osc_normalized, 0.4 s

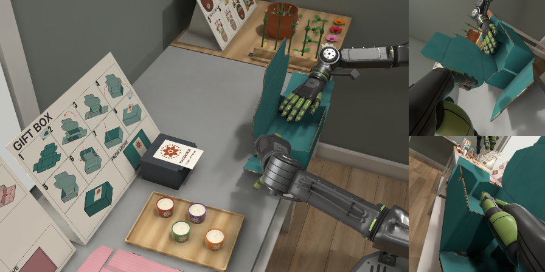R 515 -106 6, -2 44 -90, 27 87 42, 25, tips 49 105 74, 26 140 101, 4 150 106, -17 145 98, -40 122 86. L 543 268 142, 43 -28 -86, 0 95 -30, 96, tips 15 11 124, 24 -105 125, 6 -106 126, -10 -40 66, -21 -39 60. Base. Camera 364 1099 948, 29 -70 -65, -92 -39 1

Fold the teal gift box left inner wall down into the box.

[-0.001, 0.001, 0.000, 0.000, 0.000, 0.000, 0.45, 0.009, -0.001, 0.002, 0.000, 0.000, 0.000, 0.000, 0.000, 0.000, 0.000, 0.000, 0.000, -0.004, 0.010, -0.012, -0.054, 0.310, -0.281, 0.105, 0.000, -0.002, -0.74, 0.001, -0.061, 0.008, -0.005, 0.029, 0.004, -0.001, 0.039, 0.001, -0.001, 0.001, -0.022, 0.006, 0.000, -0.022, 0.000, 0.000, 0.000]
